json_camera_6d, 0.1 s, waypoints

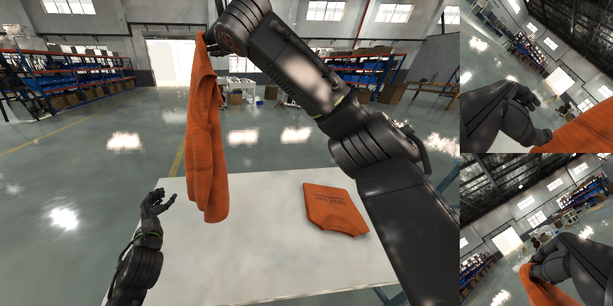R -64 -298 400, -79 -16 59, 57 -55 61, 0, tips 13 36 105, 19 46 107, 4 44 106, -10 38 102, -23 40 92. L -201 131 491, 43 -46 78, 91 21 -37, 40, tips 13 -13 104, 18 -66 105, 3 -66 105, -10 -66 102, -23 -68 92. Base. Head -5 30. Camera 1590, 0 -86 -50
{"right": {"position": [-0.064, -0.298, 0.400], "rotation": [-0.226, -0.817, -0.530, 0.568, -0.553, 0.609], "gripper": 0.000, "thumb": [0.013, 0.036, 0.105], "index": [0.019, 0.046, 0.107], "middle": [0.004, 0.044, 0.106], "ring": [-0.010, 0.038, 0.102], "little": [-0.023, 0.040, 0.092]}, "left": {"position": [-0.201, 0.131, 0.491], "rotation": [-0.002, -0.865, -0.502, 0.905, 0.212, -0.369], "gripper": 0.040, "thumb": [0.013, -0.013, 0.104], "index": [0.018, -0.066, 0.105], "middle": [0.003, -0.066, 0.105], "ring": [-0.010, -0.066, 0.102], "little": [-0.023, -0.068, 0.092]}, "base": [0.000, 0.000, 0.000], "head": [-0.086, 0.524]}

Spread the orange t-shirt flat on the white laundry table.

{"right": {"position": [-0.056, -0.297, 0.400], "rotation": [-0.140, -0.889, -0.435, 0.483, -0.445, 0.754], "gripper": 0.000, "thumb": [0.018, 0.075, 0.079], "index": [0.015, 0.021, 0.094], "middle": [0.004, 0.031, 0.098], "ring": [-0.010, 0.039, 0.102], "little": [-0.023, 0.040, 0.092]}, "left": {"position": [-0.201, 0.132, 0.491], "rotation": [-0.002, -0.865, -0.502, 0.905, 0.212, -0.369], "gripper": 0.040, "thumb": [0.013, -0.013, 0.104], "index": [0.018, -0.066, 0.105], "middle": [0.003, -0.066, 0.105], "ring": [-0.010, -0.066, 0.102], "little": [-0.023, -0.068, 0.092]}, "base": [0.000, 0.001, 0.001], "head": [-0.082, 0.522]}
